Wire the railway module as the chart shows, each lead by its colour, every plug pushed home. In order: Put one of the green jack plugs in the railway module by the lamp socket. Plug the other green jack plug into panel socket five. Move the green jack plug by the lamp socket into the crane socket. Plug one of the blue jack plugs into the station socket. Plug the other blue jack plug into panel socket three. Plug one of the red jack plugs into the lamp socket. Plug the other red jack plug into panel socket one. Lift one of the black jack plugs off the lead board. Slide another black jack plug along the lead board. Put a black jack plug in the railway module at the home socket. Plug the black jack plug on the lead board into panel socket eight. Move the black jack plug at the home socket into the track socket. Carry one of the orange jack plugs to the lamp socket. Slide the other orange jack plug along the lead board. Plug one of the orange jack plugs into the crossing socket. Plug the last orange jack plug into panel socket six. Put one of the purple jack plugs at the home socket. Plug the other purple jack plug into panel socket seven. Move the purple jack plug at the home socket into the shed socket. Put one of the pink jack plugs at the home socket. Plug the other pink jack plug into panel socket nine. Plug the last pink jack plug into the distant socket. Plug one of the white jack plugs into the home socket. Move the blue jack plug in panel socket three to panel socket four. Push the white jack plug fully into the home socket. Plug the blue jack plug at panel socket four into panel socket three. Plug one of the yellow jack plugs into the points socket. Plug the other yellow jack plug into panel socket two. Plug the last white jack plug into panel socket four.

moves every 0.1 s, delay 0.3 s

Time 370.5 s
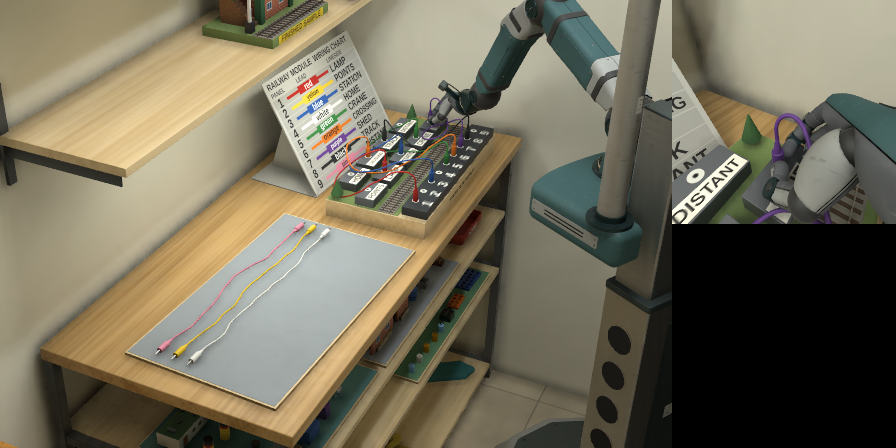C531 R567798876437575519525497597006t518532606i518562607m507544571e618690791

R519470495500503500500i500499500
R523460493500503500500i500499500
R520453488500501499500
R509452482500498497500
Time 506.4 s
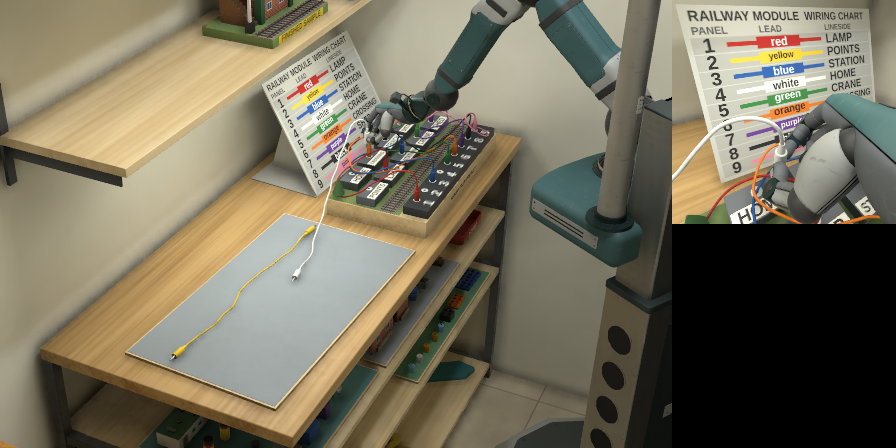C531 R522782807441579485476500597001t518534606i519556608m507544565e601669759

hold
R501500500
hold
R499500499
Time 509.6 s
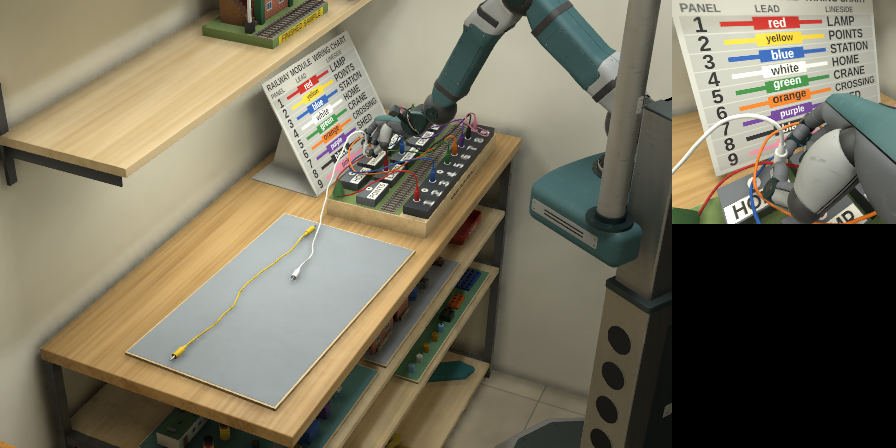C531 R522786808440579485476499597001t518534606i519556608m507544565e599672761

hold
R493506499502498500500
R486512498504496500500
R485516498504495500500
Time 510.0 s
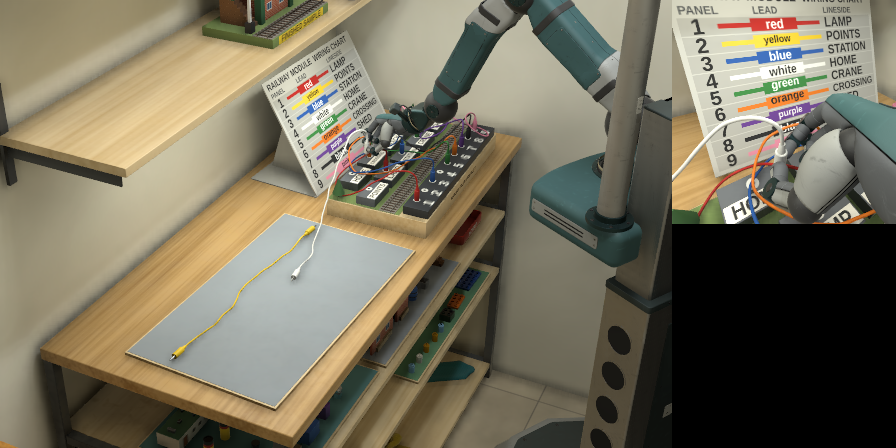C531 R522787808440579485476500597001t518534606i519556608m507544565e599672761

R490515498503497500500
R494512498
R496511498501499500500
R496508498
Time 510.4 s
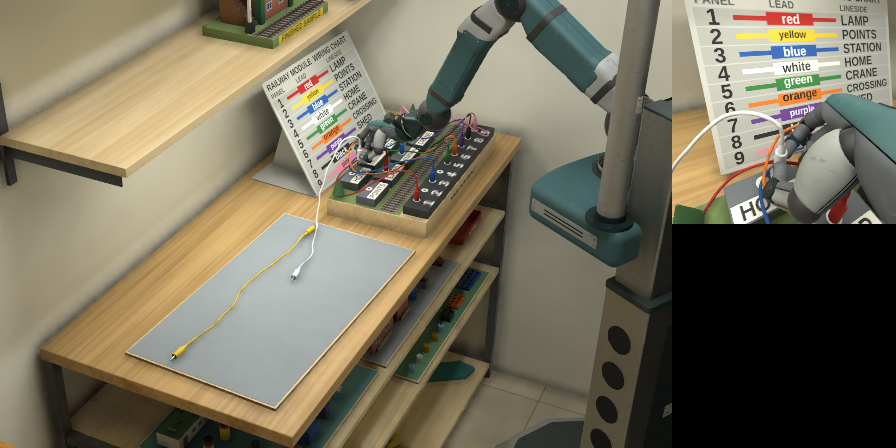C531 R517792807441580486470495595001t518534606i519556608m507544565e595677763

R495505498500499500500
R492501497500499500500
R491500497500499500500
R490500497500499500500
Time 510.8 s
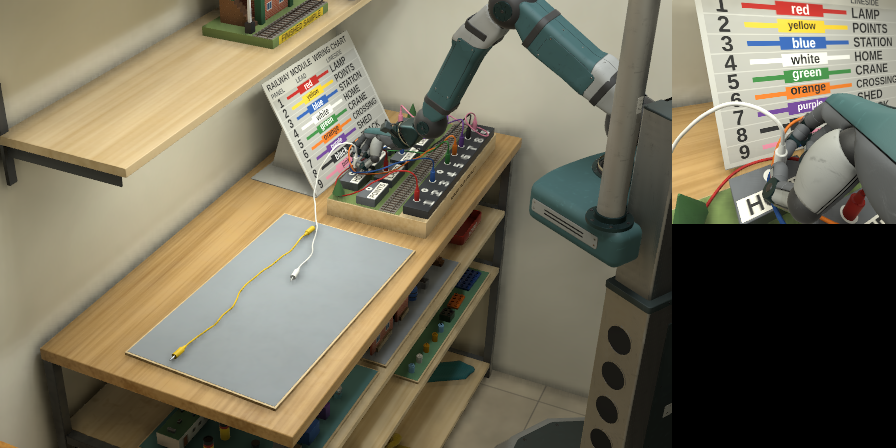C531 R515796806442580486469494595001t518534606i519556608m507544565e593681763

R490500496500498500500
R490500496
R490500496500498500500
R490500496t500504498
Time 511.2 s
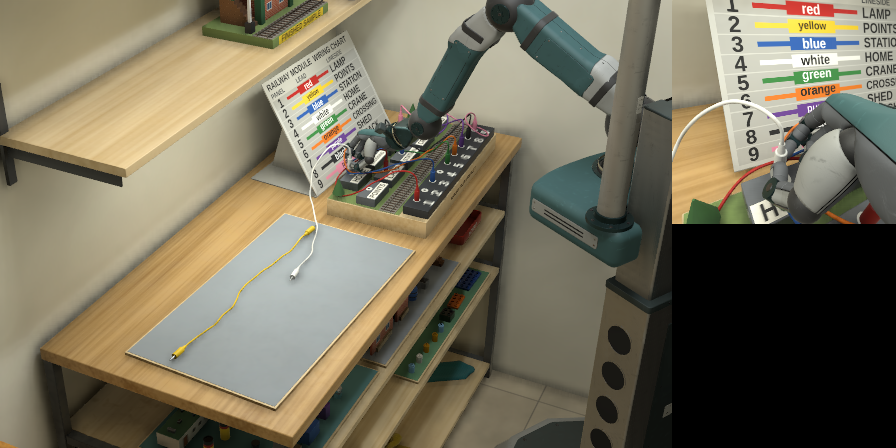C531 R511796805442580484467495594001t518534606i519556608m507544565e591682762

R490500496i501495498
R493500497500499500500t500505498m500501499
Rt500506497i501494497m500501498
Rt500507497i501493497
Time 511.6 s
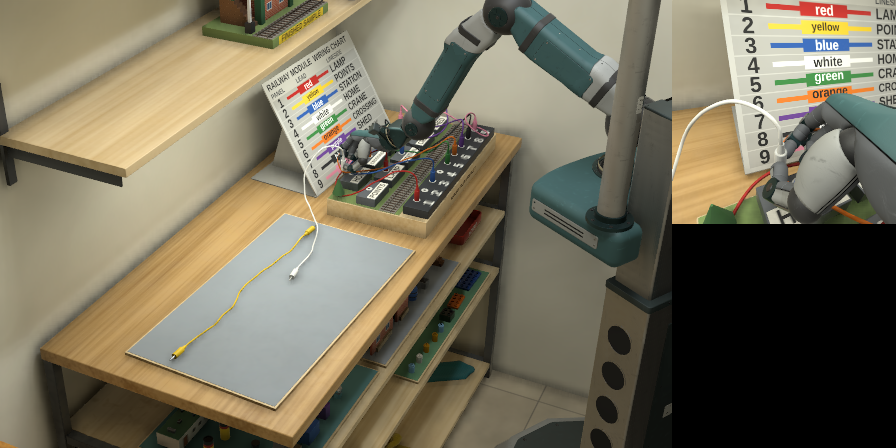C531 R507796804442580483465495594001t518534606i519556608m507544565e590683762

Rt501506497
Rt501504498i501496498
Rm500500501
hold
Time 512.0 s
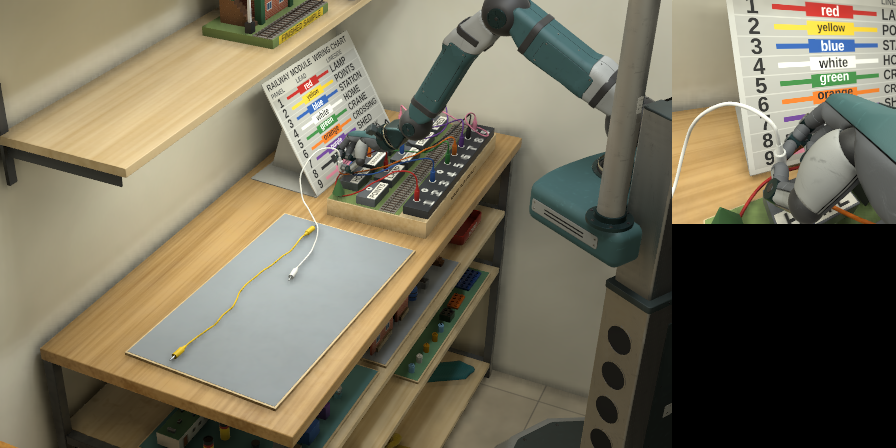C531 R506796803442580483465495593002t517534606i519556608m507545563e589683761

Ri500496498
Rm500499501
hold
hold
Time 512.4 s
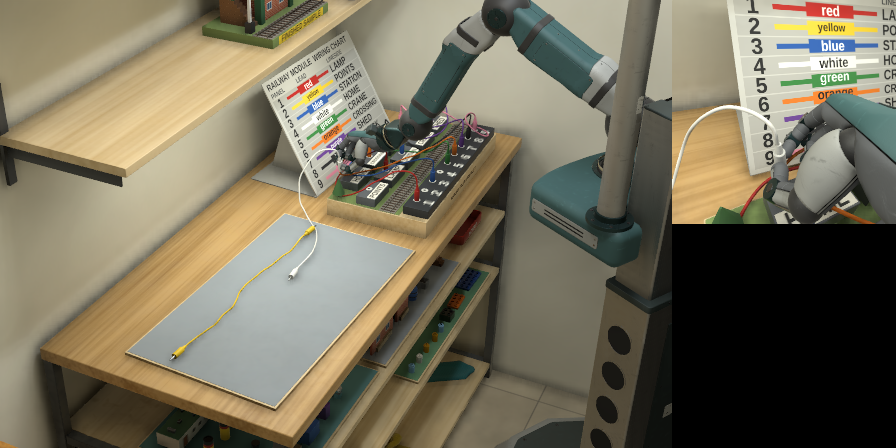C531 R506796803442580483465495593002t518534606i519556608m507545564e589683761

hold
R501495501
R502490501
R505485501
R507483502500501500500
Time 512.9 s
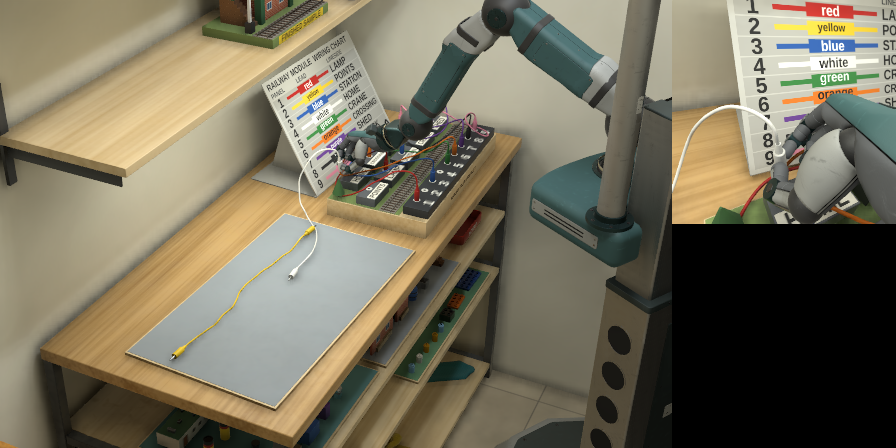C531 R506795803442580483465495593001t518534606i518556608m507544565e590683761

R510484503499502500500
R514487504499503500500
R519491506498504500500
R524496507497505500500
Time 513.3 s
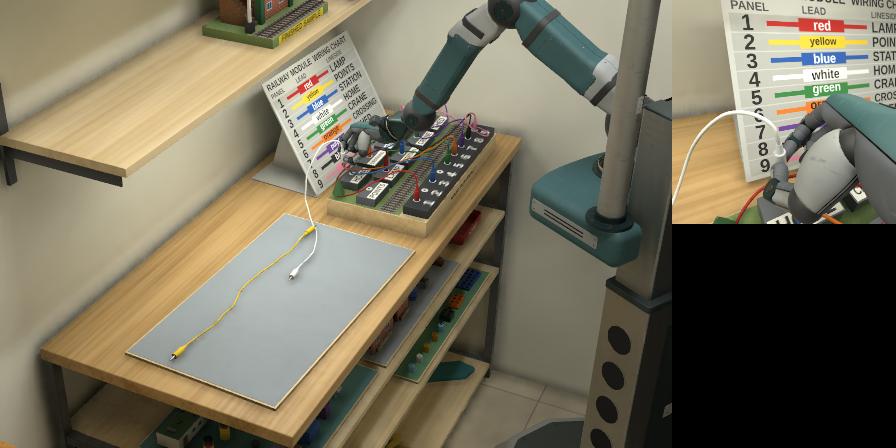C531 R509789804442580483466495594001t518534606i518556608m507544565e593677760

R525498507496506500500
R523499507497506500500
R515500505
hold
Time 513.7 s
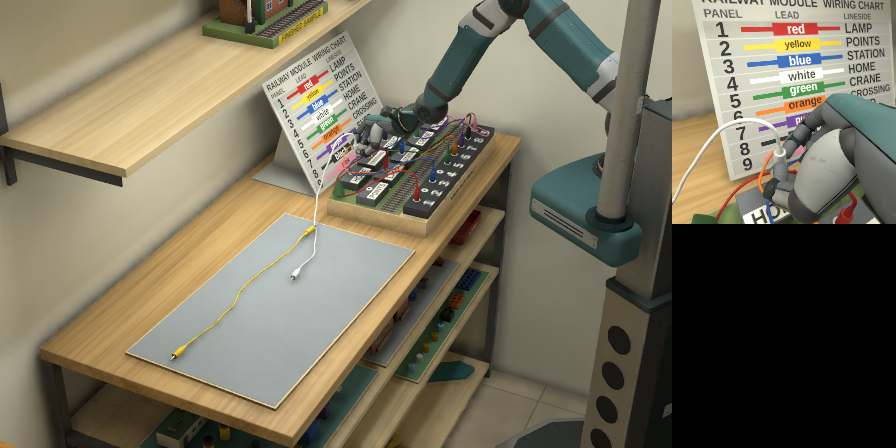C531 R518786807441579485473498596001t518534606i518556608m507544565e598673761

hold
hold
hold
hold
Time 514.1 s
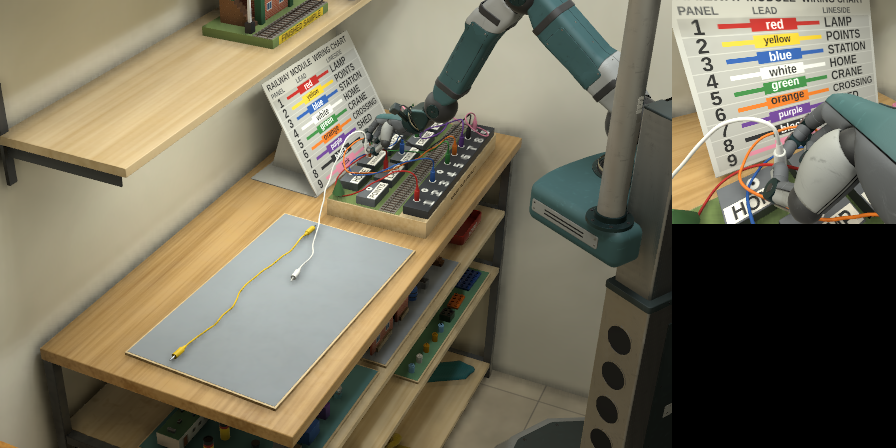C531 R522787808440579485476500597001t518534606i518556608m507544565e599672761

hold
hold
R494503498500500503500
R487507497500500505500
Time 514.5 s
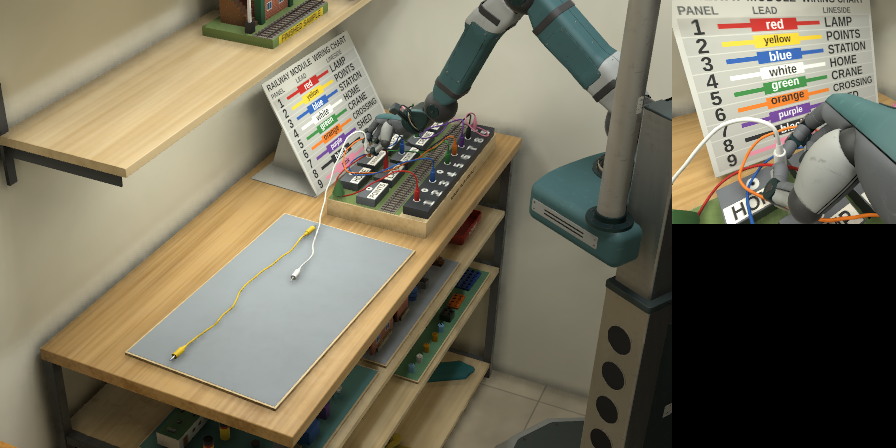C531 R522787808440579485476500597001t518534606i518556608m507544565e599672761

R483509496501500507500
R483509496501500507500
R487509496501500505500t500504498i501495498
R490508497500499503500
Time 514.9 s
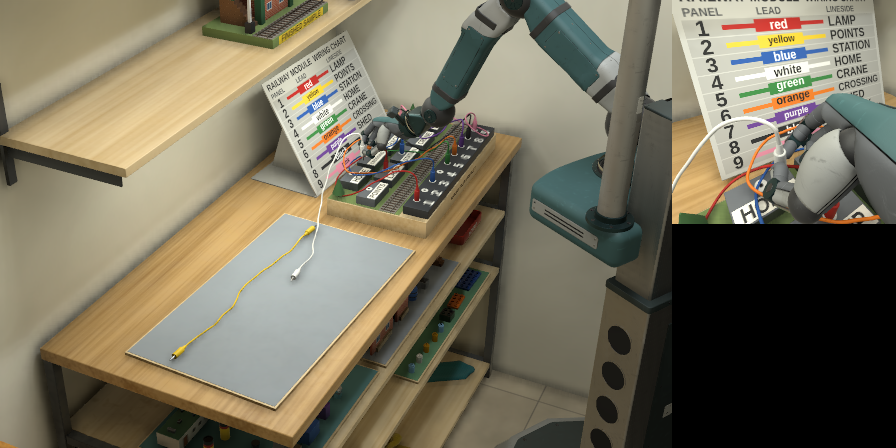C531 R517789807436575486476498597001t518534606i518556608m507544565e596675762

R492508497
R494508498
R495507499t500504498
R497507499501499500500
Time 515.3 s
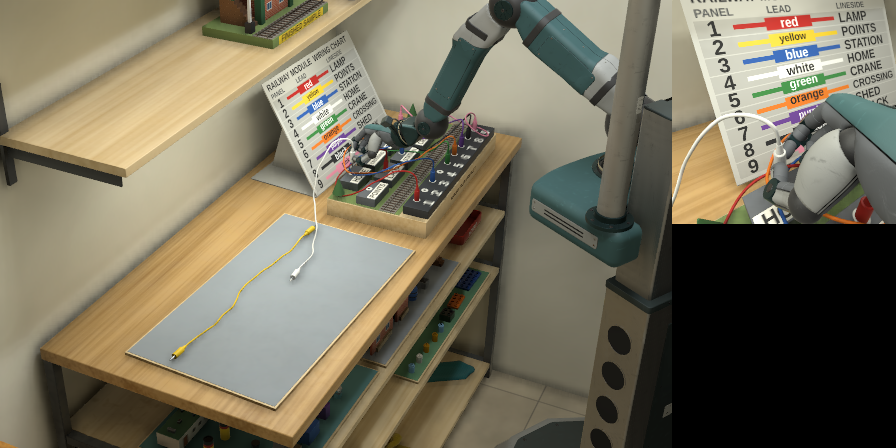C531 R513792806432572486475496597001t518534607i519556608m507544565e592680762

R498506499
R499504500500500500500
R500503500
R501503500
